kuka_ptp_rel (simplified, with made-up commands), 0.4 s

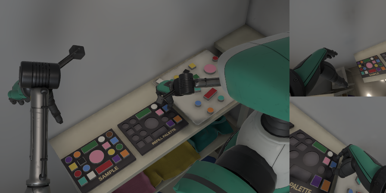R joints 27 41 -46 108 12 -74 62, 490 -182 59, 1 0 -100, 98 -21 1, 20, tips 15 22 124, 15 71 126, 7 44 70, -10 41 64, -22 40 57. L joints 94 61 -56 106 74 -96 40, 499 261 470, 0 0 -100, -100 0 0, 96, tips 15 12 123, 21 -106 124, 4 -106 125, -13 -107 122, -28 -104 102. Torso joints 302. Base. Camera -58 442 1096, 47 -44 -77, -74 -67 -7

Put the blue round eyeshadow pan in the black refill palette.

R: PTP_REL {A1 -10.91, A2 17.93, A3 5.03, A4 10.56, A5 4.84, A6 8.53, A7 4.54}
R: GRIP(21.0)
R: SET_middle({middle_x -1.0, middle_y 0.0, middle_z 2.1})
R: SET_ring({ring_x 0.0, ring_y -1.1, ring_z 1.8})
R: SET_little({little_x -0.3, little_y -0.1, little_z 1.3})
L: PTP_REL {A1 -0.08, A2 0.04, A3 -0.03, A4 0.06, A5 -0.02, A6 0.07, A7 0.02}
